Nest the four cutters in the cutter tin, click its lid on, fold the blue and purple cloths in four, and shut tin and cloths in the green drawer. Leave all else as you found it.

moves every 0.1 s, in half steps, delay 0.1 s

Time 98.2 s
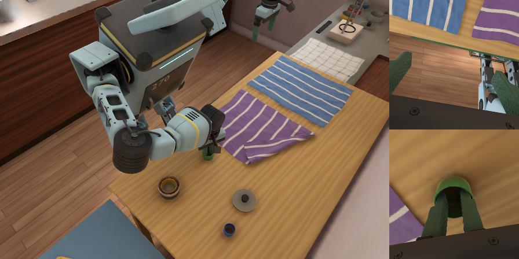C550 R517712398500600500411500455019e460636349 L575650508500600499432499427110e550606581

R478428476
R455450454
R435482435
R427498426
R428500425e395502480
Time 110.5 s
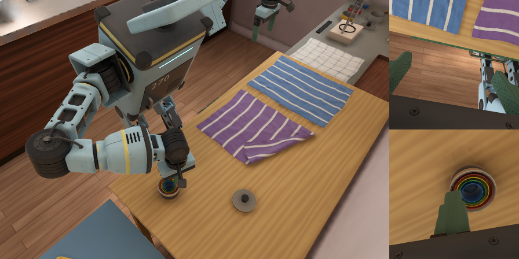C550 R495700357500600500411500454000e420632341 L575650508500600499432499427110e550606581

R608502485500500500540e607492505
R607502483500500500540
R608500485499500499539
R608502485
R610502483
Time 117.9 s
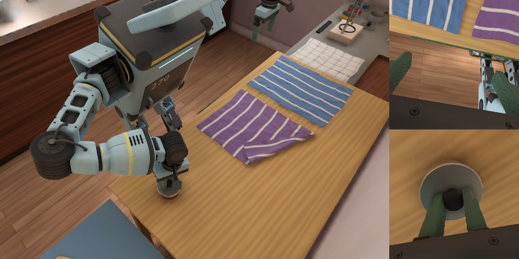C550 R480707359487599495412486455024e415635342 L575650508500600499432499427110e550606581

R501476501e496486501
R500466500e497478503
R499468501
R500478500
hold
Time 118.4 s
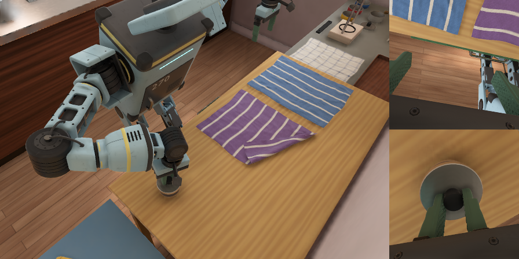C550 R480701359487599496412486454024e414631342 L575650508500600499432499427110e550607581

hold
hold
R508498520
R515500543
R525500569
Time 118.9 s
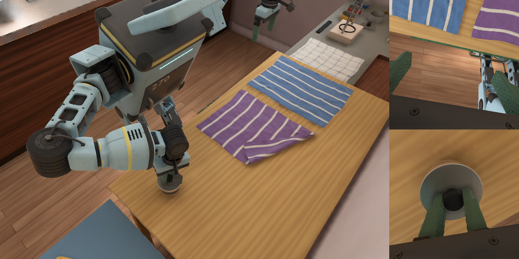C550 R482701364487599496412486454024e417631342 L575650508500600499432499427110e550607581

R532500588
R533500598e585490504
R533500600e594486511
R534500599e596488515
R533502595e595494521
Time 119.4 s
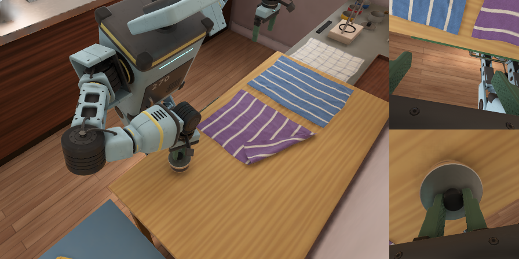C550 R491701389487599496412486454024e441628343 L575650508500600499432499427110e550606581

R528514578
R519526556
R510528529
R501526507
R499516499
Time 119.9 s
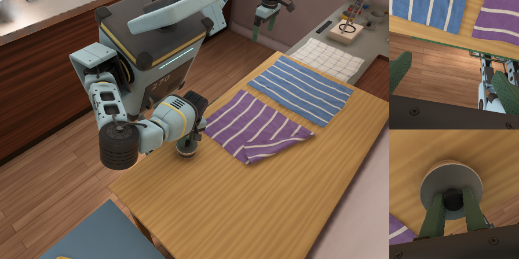C550 R495707402487599496412486454024e455632347 L575650508500600499432499427110e550606581

R499506499500500500520
R500502500
hold
hold
hold
hold
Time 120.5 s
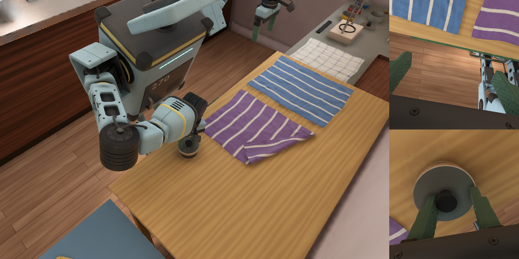C550 R495707402487599496412487454044e455632347 L575650508500600499432499427110e550606581

R501482499
R503458497500502500500
R514434492500508500500
R529426484501516499500e484456501
R544438474503526497500e487468501
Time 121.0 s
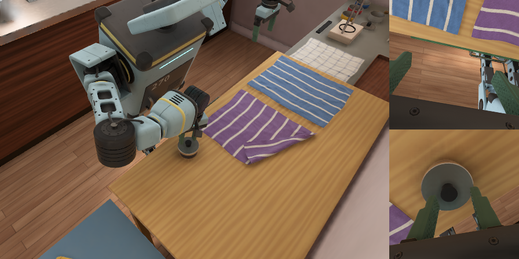C550 R498694401487599497409487460044e453625347 L575650508500600499432499427110e550606581

R557458467504534496500e493482501
R560468464506536495500
R561466466505536493494
R558472466504536496500
R558468466504536496500
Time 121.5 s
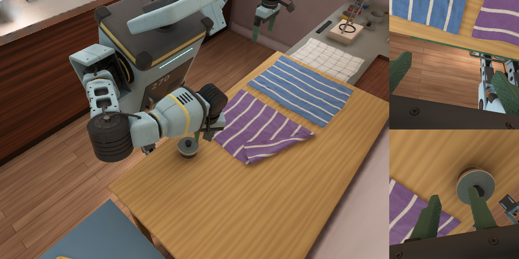C550 R514684391492600506401493491038e452622348 L575650508500600499432499427110e550606581

R558468466503536494500
R559468467505536493500e514486509
R559470467505536493500
R558470466504538496500
R558468466504536496500
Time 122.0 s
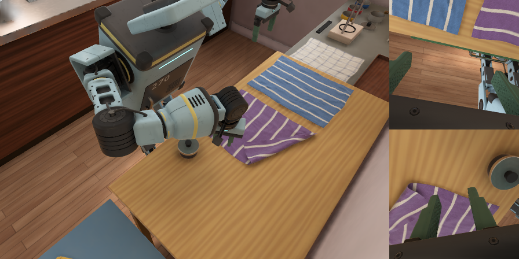C550 R530675382500599512403497526038e457620350 L575650508500600499432499427110e550606581

R560468464505536493500
R561468466505536493500
R560468464503536494500
R560468464503536494500
R558468466503534494500
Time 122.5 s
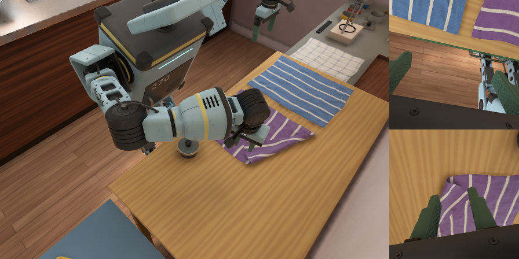C550 R546666372509598515418499557038e464618355 L575650508500600499432499427110e550606581

R546476474503526494500
R530484483502518496500
R516492491
R504496496500502500500
hold
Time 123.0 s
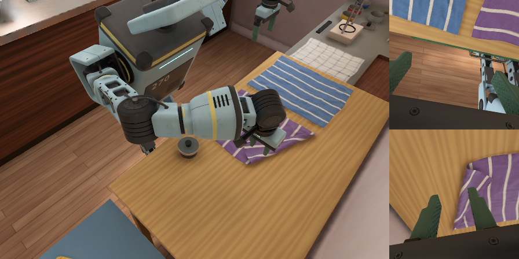C550 R553662368514598515427500568038e469618358 L575650508500600499432499427110e550606581

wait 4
L504502496499500499500
L512502492494502497500
L519504488490502495500
L528504483486502491500
L535506479484504488500e504516504
